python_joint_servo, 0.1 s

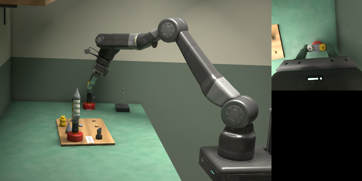R joints 42 54 41 18 65 -44, 611 -505 991, 43 -2 -90, -5 -100 0, 63. Torso joints 424. Camera 784 1613 1444, -18 -96 -21, -98 17 5
arm.servo_j([0.739, 0.943, 0.721, 0.306, 1.140, -0.767])
arm.gripper.move(0.063)
torso.move(0.424)

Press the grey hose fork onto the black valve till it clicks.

arm.servo_j([0.741, 0.946, 0.743, 0.313, 1.111, -0.780])
arm.gripper.move(0.053)
